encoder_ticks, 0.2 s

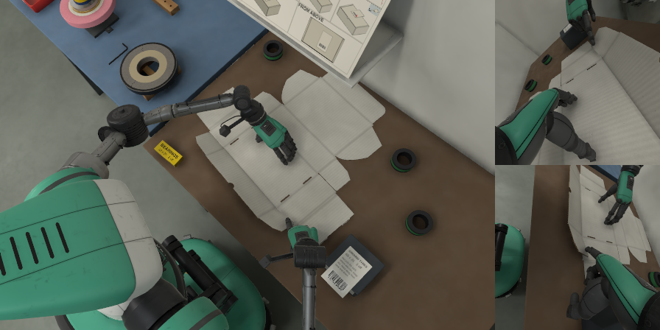R joints 19 52 -17 128 62 -88 -12, 382 -206 38, -15 -22 -97, 56 78 -26, 57, tips 16 21 107, 26 141 100, 6 44 74, -10 40 66, -21 39 60. L joints 68 32 -63 74 93 -67 -56, 561 70 15, 2 -2 -100, -7 100 -2, 96, tips 15 12 123, 21 -106 124, 4 -106 125, -13 -107 122, -28 -104 102. Torso joints 221. Base. Camera 235 -327 1183, 19 33 -92, 71 -70 -11
2265,2641,1855,3508,2752,1046,1913,57,16,21,107,26,141,100,6,44,74,-10,40,66,-21,39,60,2820,2408,1329,2893,3104,1285,1407,96,15,12,123,21,-106,124,4,-106,125,-13,-107,122,-28,-104,102,221,0,0,2048

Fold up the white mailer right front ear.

2234,2652,1862,3513,2745,1067,1908,55,16,21,107,26,138,104,7,44,74,-10,40,66,-21,39,59,2823,2398,1314,2880,3090,1273,1410,96,15,12,123,21,-106,124,7,-99,128,-13,-107,122,-28,-104,102,220,0,0,2048
